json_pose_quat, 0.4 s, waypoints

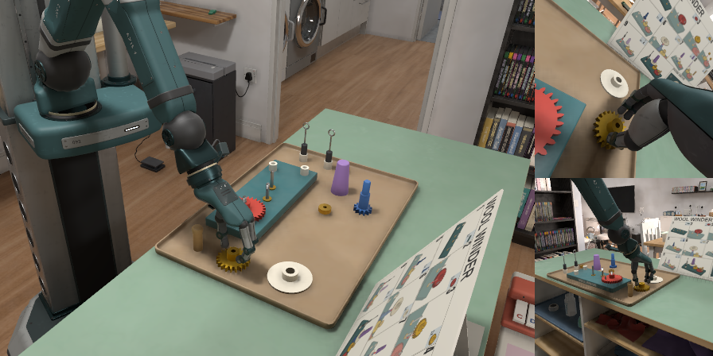R 577 103 39, 1 0 -100, 99 16 1, 36, tips 15 22 125, 21 72 126, 4 72 125. Camera 1184 -316 640, -67 54 -52, 61 79 4
{"arm": {"position": [0.577, 0.103, 0.039], "rotation": [0.002, 0.648, 0.761, 0.003], "gripper": 0.036, "thumb": [0.015, 0.022, 0.125], "index": [0.021, 0.072, 0.126], "middle": [0.004, 0.072, 0.125]}}

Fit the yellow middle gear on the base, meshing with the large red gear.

{"arm": {"position": [0.577, 0.104, 0.031], "rotation": [0.000, 0.648, 0.762, 0.000], "gripper": 0.035}}
